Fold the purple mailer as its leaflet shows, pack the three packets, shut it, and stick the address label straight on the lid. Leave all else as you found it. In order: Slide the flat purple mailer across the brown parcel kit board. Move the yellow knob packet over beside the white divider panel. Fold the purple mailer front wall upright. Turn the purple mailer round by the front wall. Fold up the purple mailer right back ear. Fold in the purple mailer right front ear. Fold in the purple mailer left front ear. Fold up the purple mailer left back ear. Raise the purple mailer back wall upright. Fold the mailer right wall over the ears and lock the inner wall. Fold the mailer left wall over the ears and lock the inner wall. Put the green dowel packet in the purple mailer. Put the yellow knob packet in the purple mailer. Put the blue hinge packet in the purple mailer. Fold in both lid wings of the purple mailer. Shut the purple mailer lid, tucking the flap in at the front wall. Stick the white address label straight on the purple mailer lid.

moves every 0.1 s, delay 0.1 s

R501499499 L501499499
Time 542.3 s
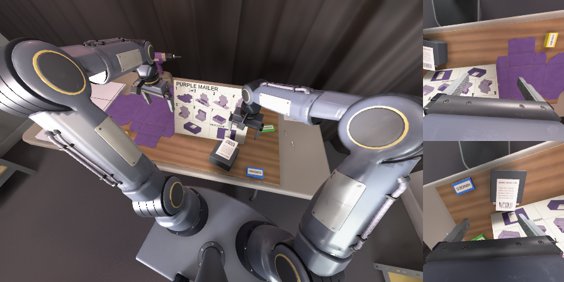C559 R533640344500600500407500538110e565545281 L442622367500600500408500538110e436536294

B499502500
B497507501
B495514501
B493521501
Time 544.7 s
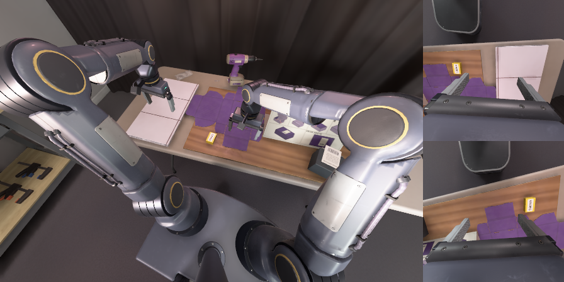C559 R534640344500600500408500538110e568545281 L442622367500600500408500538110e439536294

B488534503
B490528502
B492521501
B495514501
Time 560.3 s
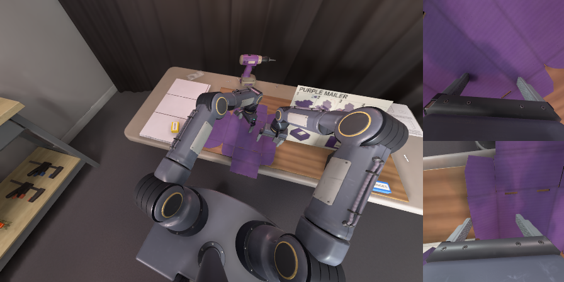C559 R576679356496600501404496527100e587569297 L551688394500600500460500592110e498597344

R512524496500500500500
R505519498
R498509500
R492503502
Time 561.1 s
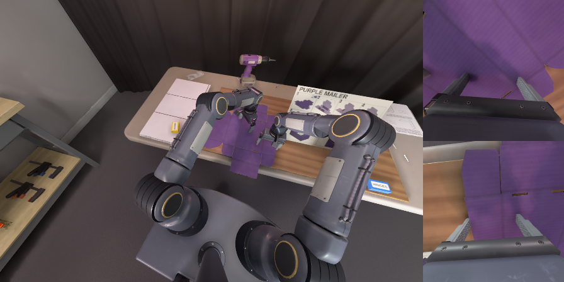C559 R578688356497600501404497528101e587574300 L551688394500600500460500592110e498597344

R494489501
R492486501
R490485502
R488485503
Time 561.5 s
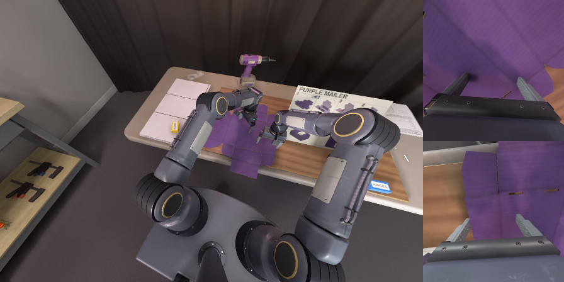C559 R576683356497600501404497528101e587572299 L550688394500600500460500592110e498597344

R486485503
R484486504
R483488504501500501485
R485491503
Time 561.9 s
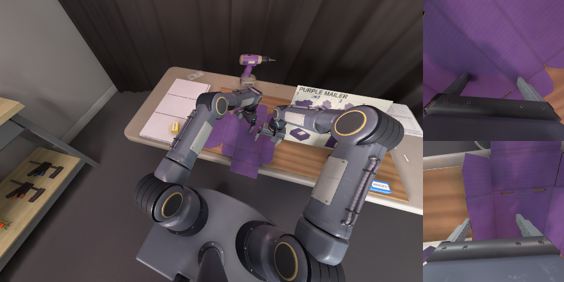C559 R573677357497600501404497528101e584569298 L550688394500600500460500592110e498597345

R487494503500499502461
R489497502
R490501502501500502460
R495510500501500502460
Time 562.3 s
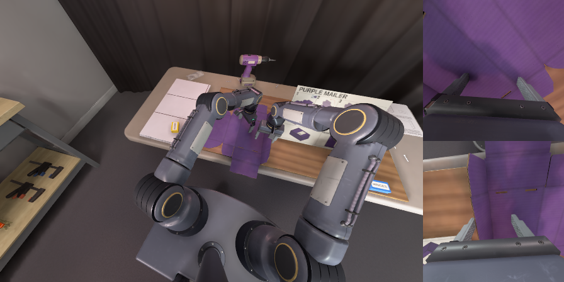C559 R570674358497600501404497528072e582567298 L550688394500600500460500592110e498597345

R502514498500499502460
R506514496500499501466
R506511497500500501464
R504508497
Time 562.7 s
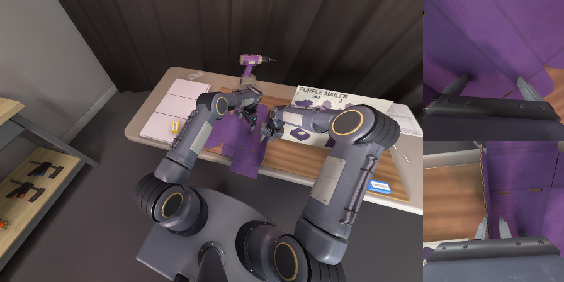C559 R572679358497600501404497527014e583569298 L551688394500600500460500592110e498597344

R501505498500500500500
hold
hold
hold
R499502499500500500500 L500491498500499500480
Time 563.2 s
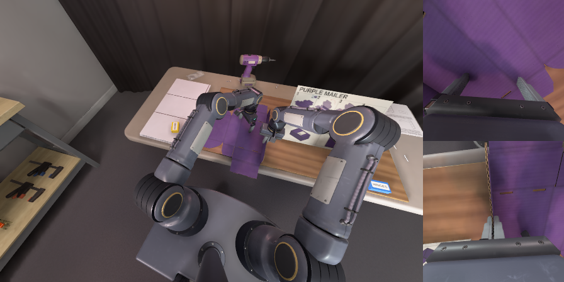C559 R573680357497600501404496528002e584570298 L551688394500600500460500592110e499597345

R500501500 L500475498500499500460
R508500498500497500500 L499470499500499500460
R516500497500492499500 L498476499500500500460
R520499497500488499500 L496479498500500500460
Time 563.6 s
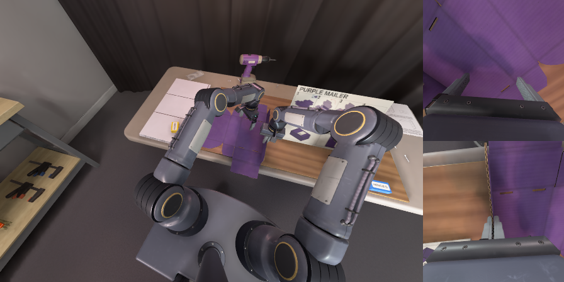C559 R574679357496600501404496526002e585569297 L551680393500600500459500591100e497591343

R520499498500485499500 L490478497500498499460
R515500500500483499500 L478484493498494498460
R510500502500482499500 L464491488497490497460e465474504
R506500504500482499500 L455496485497488497460e458474503
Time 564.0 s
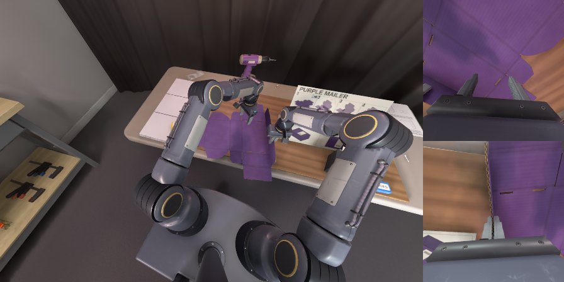C559 R582679357496600500400496504002e591571295 L545672392501600499456502590067e491583343

R502500506500482499500 L452498484496487497460
R497500508500482499500 L450499483496486496462
R492500510500482499500 L451500483496486496500
R488500512500482499500 L451500483495487497500
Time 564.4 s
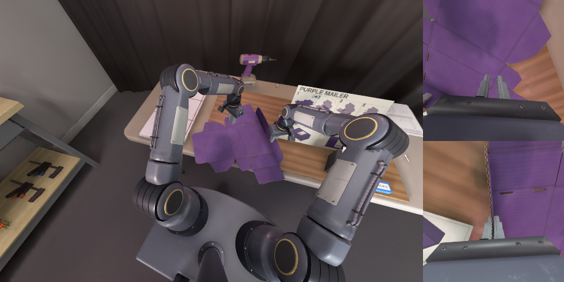C559 R583679360496600499403496476002e593575296 L525670385508600495439509579010e472570342

R485500514500482499500 L449500484495486497500
R483500514500482500500 L449500484496486496500
R482500514500482500500e492515511 L451499483496487496500
R481500516501482499500e490516513 L451499483496487497500
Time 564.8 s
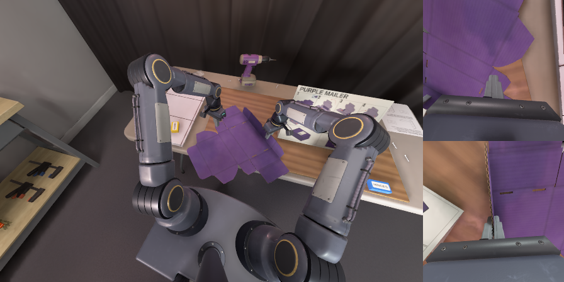C559 R577679366496600498413496450002e590579300 L503670378515598491425517564000e455562337

R479500517501482499500 L452500484496486497500
R479500518501483499500 L459500486496488497500
R480500518501482499500 L468501489497491498500
R482500517500482500500 L483507494
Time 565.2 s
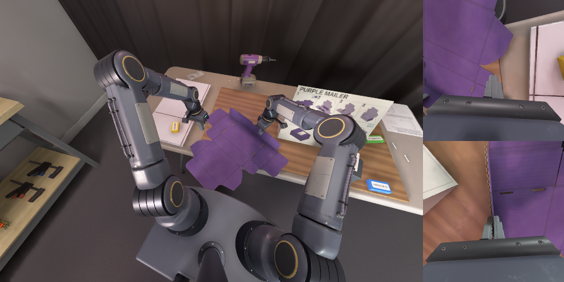C559 R568679373497600497430496429002e585586306 L483671371522597489415525547000e440558331

R485500516500483500500 L495515497
R489500514501485499500 L500519499500500500500
R493499509501489499500 L500518499
R497499504501494500500 L500511499
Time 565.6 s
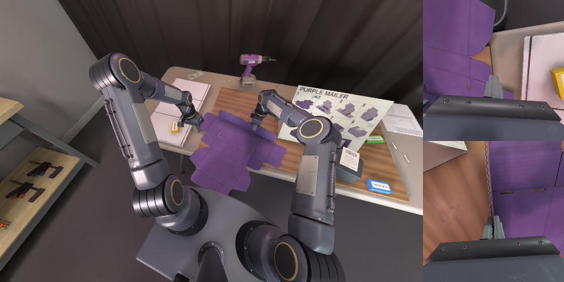C559 R561679380498600496451496413002e577593310 L479676370523597488414526543000e438561332

hold
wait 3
L501499499
R501500499
L501499499
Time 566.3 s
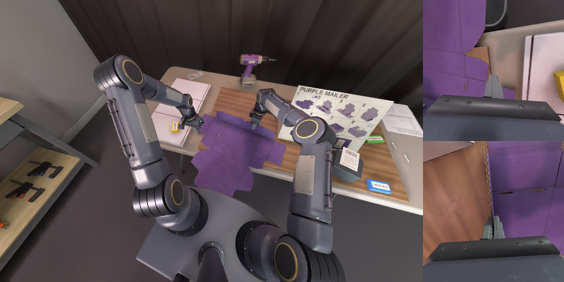C559 R560679382498600496455496411002e576594311 L479679370523597489413526543000e438562333

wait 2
R500500499 L500503500
R500500499501500500500 L500507500
R500499499502500501500 L500511500
R501498499503500503500 L500512500
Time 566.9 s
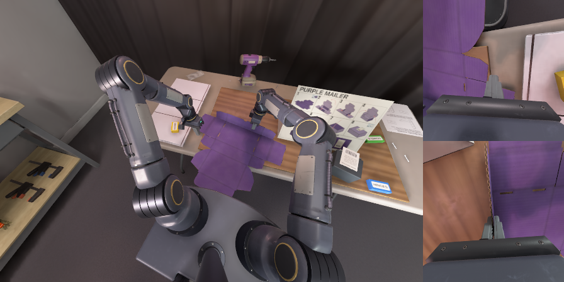C559 R560679382498600496455496411002e576594311 L479681370523597489413526543000e438563334

R501496499503500505500 L500511500500501500500
R501496498503500505500 L500508499
R502496498503500505500 L500504499
R502497498503500505500 L502500498
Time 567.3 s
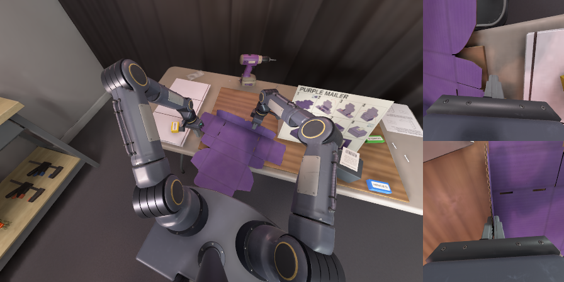C559 R561678381493600499455496411002e580592309 L479686370523597488414526544000e438567337

R501499499503500504500 L510499495
L517498491
R500502500501500501500 L515495491
R499504500500500499500 L510491494
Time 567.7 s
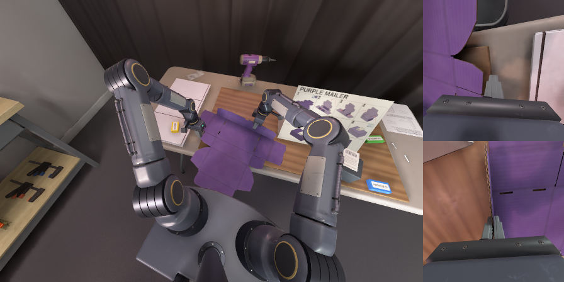C559 R561677381490600501455496411002e582591308 L483686369523597488414526544000e441567338

R498505500500500498500 L511487494
R497505500499500498500 L515486492
R496505500499501497500 L519486490
R495505500499501498500 L522487489
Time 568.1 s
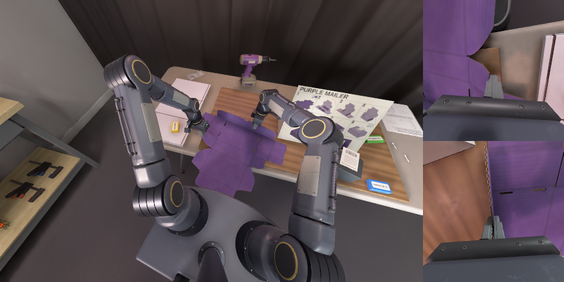C559 R562679381496600498456497410002e579593310 L487682366523597488414526544000e443563335

R496503500500501500500 L522490488
L522493488
L523495488
L523497487
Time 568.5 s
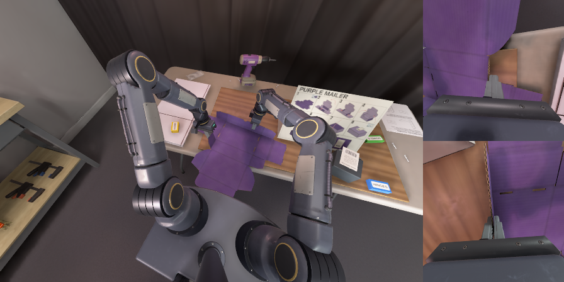C559 R560679382499600497456497410002e576594311 L497677362523597488414526544000e448559334

L522504488
L519511489
L515516491
L511518493
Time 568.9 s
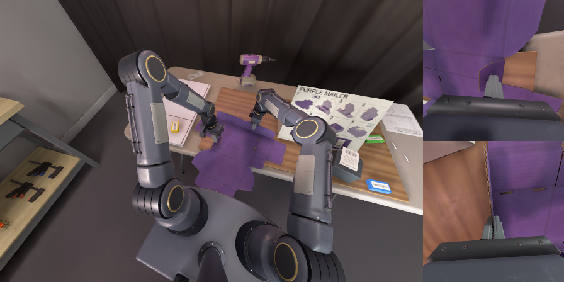C559 R560679382498600497455497411002e576594311 L506679357523597488414526544000e455559335

L507517496
L503511498
L496490502502500503500
L488470506503500506500
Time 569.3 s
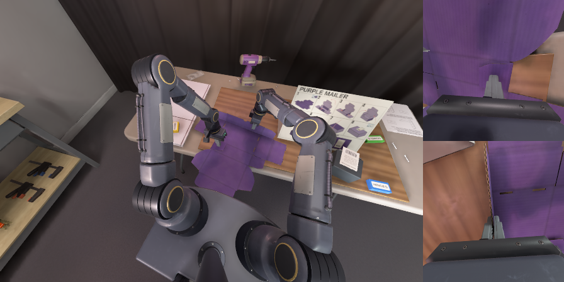C559 R560679382498600497455497411002e576594311 L509686355523597488414526544000e459563339

L483457509504501507500e492471475
L480453513505503508500
L484460519505509507500
L491471524504517505500
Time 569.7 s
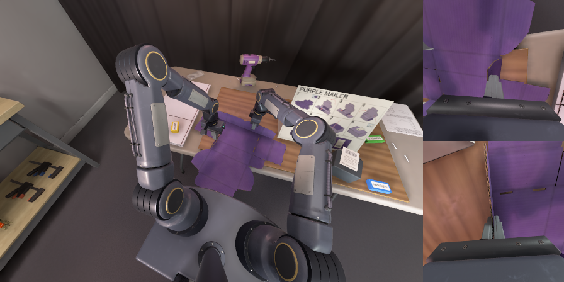C559 R560679382499600497455497411002e576594311 L502670359513599494413514547000e457552328

L498485529503524504500
L504492533502529502500
L508497534502532501500
L509498534503533501500
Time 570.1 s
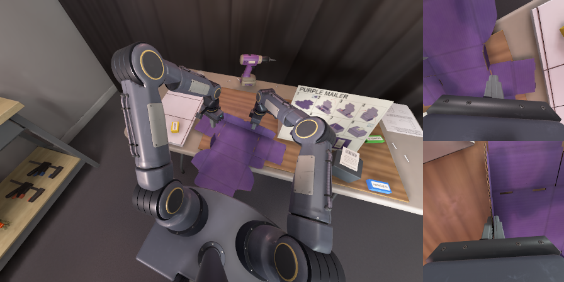C559 R560679382498600497455497411002e576594311 L501661372506600495433507574000e456553330

L510498534502534501500
L510498535502534500500
L510498536503534500500
L510499536503534500500
